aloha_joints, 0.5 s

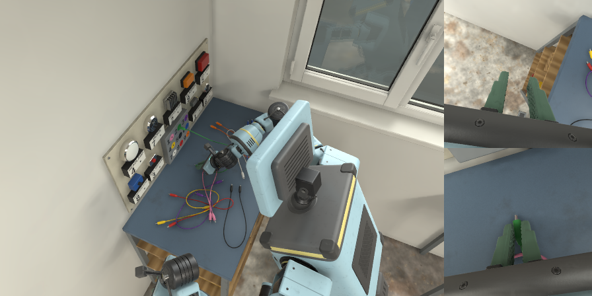R joints 130 40 -113 108 40 -61 89, 641 -193 16, 71 -1 -70, -2 -100 -1, 11. L joints 129 72 -50 114 90 -116 48, 450 416 293, 41 9 -91, 18 -98 -1, 28. Torso joints 312. Base. Camera 177 586 1279, 25 -57 -78, -91 -42 1
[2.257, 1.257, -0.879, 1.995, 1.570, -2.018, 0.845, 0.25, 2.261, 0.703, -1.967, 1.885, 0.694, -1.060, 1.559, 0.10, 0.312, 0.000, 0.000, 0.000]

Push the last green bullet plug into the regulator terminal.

[2.257, 1.257, -0.879, 1.994, 1.570, -2.017, 0.845, 0.25, 2.337, 0.749, -1.923, 1.961, 0.786, -1.122, 1.505, 0.00, 0.312, 0.000, 0.000, 0.000]
